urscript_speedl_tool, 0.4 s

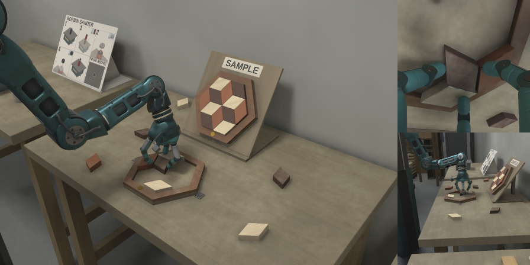R -144 703 1029, -17 97 15, -73 -23 65, 57, tips 0 -36 152, 32 18 153, -32 19 152. Base. Camera 747, -2 51 86, 100 4 0

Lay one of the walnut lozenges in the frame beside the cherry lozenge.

speedl(in_tool([-0.002, 0.007, -0.004, 0.00, 0.00, 0.00]), a=5)
rq_move(157)
set_thumb([0.000, 0.000, 0.000])
set_index([0.000, 0.000, 0.000])
set_middle([0.004, -0.001, 0.000])
set_base([0.000, 0.000, 0.000])
